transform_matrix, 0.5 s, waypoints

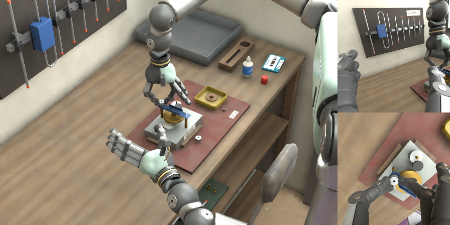R 569 -209 116, 0 -1 -100, -94 -34 1, 11, tips 0 -15 145, 23 83 143, 0 14 146, -23 84 143. L 577 72 225, 66 -74 14, -70 -67 -24, 126, tips 0 76 145, 23 -74 147, 0 -74 147, -23 -74 147. Base. Camera 278 1133 1249, 15 -74 -65, -98 -19 -1
right matrix: 0.344 -0.939 -0.005 0.569 -0.939 -0.344 -0.010 -0.209 0.008 0.008 -1.000 0.116; gripper: 0.011; thumb: 0.000 -0.015 0.145; index: 0.023 0.083 0.143; middle: 0.000 0.014 0.146; ring: -0.023 0.084 0.143
left matrix: -0.277 -0.699 0.659 0.577 -0.059 -0.672 -0.738 0.072 0.959 -0.243 0.145 0.225; gripper: 0.126; thumb: 0.000 0.076 0.145; index: 0.023 -0.074 0.147; middle: 0.000 -0.074 0.147; ring: -0.023 -0.074 0.147
base: 0.000 0.000 0.000

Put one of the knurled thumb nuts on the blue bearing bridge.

right matrix: 0.346 -0.938 -0.003 0.569 -0.938 -0.346 -0.009 -0.208 0.007 0.006 -1.000 0.116; gripper: 0.014; thumb: 0.000 -0.016 0.145; index: 0.023 0.082 0.143; middle: 0.000 0.016 0.146; ring: -0.023 0.081 0.145
left matrix: -0.276 -0.699 0.659 0.577 -0.060 -0.672 -0.738 0.071 0.959 -0.244 0.144 0.224
